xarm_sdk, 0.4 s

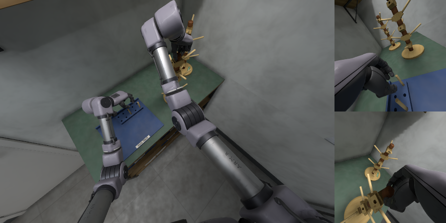R 700 -171 375, 1 -1 -100, 70 -71 1, 24, tips 14 27 123, 22 66 125, 5 65 124, -12 43 56, -28 40 51. L 621 141 141, 9 -23 -97, -73 65 -22, 22, tips 15 -29 125, 22 -65 125, 5 -65 126, -11 -40 66, -27 -38 59. Base. Camera 222 -13 753, 43 -9 -90, -21 -98 0
right.set_servo_cartesian([700.4, -171.4, 375.5, 179.3, -0.3, 44.5])
right.set_gripper_position(214)
right.move_thumb(14.0, 26.5, 123.2)
right.move_index(22.2, 66.5, 124.6)
right.move_middle(5.0, 64.9, 123.7)
right.move_ring(-11.8, 43.3, 55.9)
right.move_little(-27.7, 40.0, 51.1)
left.set_servo_cartesian([620.6, 140.8, 140.8, -167.3, -6.5, -132.8])
left.set_gripper_position(191)
left.move_thumb(14.9, -28.7, 124.8)
left.move_index(22.1, -65.2, 125.3)
left.move_middle(5.0, -65.4, 125.7)
left.move_ring(-11.3, -39.8, 65.8)
left.move_little(-27.1, -37.7, 59.2)
base.move(0.0, 0.0, 0.0)

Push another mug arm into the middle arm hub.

right.set_servo_cartesian([698.5, -169.5, 364.6, 179.9, 0.1, 44.6])
right.set_gripper_position(81)
right.move_thumb(18.6, 53.6, 114.1)
right.move_index(21.2, 51.6, 119.9)
right.move_middle(5.0, 52.3, 119.6)
right.move_ring(-11.7, 43.4, 56.0)
right.move_little(-27.5, 40.0, 51.1)
left.set_servo_cartesian([607.5, 178.7, 143.9, -175.7, -0.3, -134.2])
left.move_index(22.3, -65.2, 125.3)
left.move_ring(-11.3, -39.8, 65.9)
left.move_little(-27.2, -38.0, 59.2)
base.move(0.0, -0.1, 0.0)
